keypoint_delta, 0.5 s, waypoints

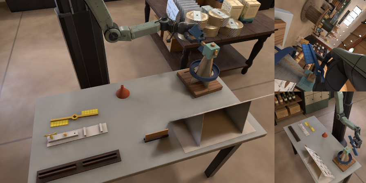R 378 607 967, 39 2 -92, 92 -5 39, 15, tips 23 33 128, 24 79 131, 8 54 76, -14 52 67. Camera 876, 0 74 68, 100 0 0

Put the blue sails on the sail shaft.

R501500497513500506487501495t501513495i502485493m500500500r500500500
